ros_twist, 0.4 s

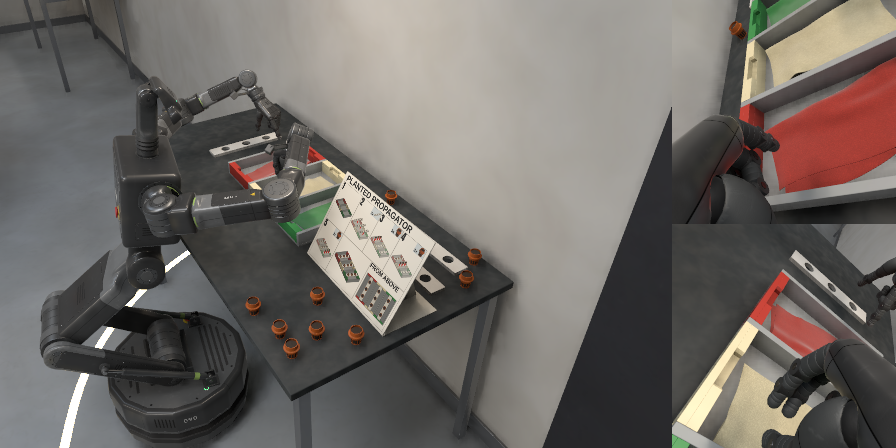R 479 35 142, 0 0 -100, -19 98 0, 16, tips 15 31 124, 24 62 125, 6 62 125, -10 40 66, -21 39 60. L 531 404 124, 1 5 -100, -53 85 4, 71, tips 15 12 123, 15 -105 124, 6 -43 74, -10 -40 66, -21 -39 60. Base. Camera 23 -1590 1157, 30 75 -59, 93 -37 1

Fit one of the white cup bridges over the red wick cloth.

right_twist: {linear: {x: 0.000, y: 0.000, z: 0.000}, angular: {x: 0.00, y: 0.00, z: 0.00}}
right_gripper: {position: 0.017}
right_thumb: {thumb_x: 0.000, thumb_y: 0.000, thumb_z: 0.000}
right_index: {index_x: 0.000, index_y: 0.000, index_z: 0.000}
right_middle: {middle_x: 0.000, middle_y: 0.000, middle_z: 0.000}
right_ring: {ring_x: 0.000, ring_y: 0.000, ring_z: 0.000}
right_little: {little_x: 0.000, little_y: 0.000, little_z: 0.000}
left_twist: {linear: {x: -0.018, y: 0.021, z: 0.013}, angular: {x: -0.08, y: 0.02, z: -0.56}}
left_gripper: {position: 0.071}
left_thumb: {thumb_x: 0.000, thumb_y: 0.000, thumb_z: 0.000}
left_index: {index_x: 0.000, index_y: 0.000, index_z: 0.000}
left_middle: {middle_x: 0.000, middle_y: 0.000, middle_z: 0.000}
left_ring: {ring_x: 0.000, ring_y: 0.000, ring_z: 0.000}
left_little: {little_x: 0.000, little_y: 0.000, little_z: 0.000}
cmd_vel: {linear: {x: 0.000, y: 0.000}, angular: {z: 0.000}}
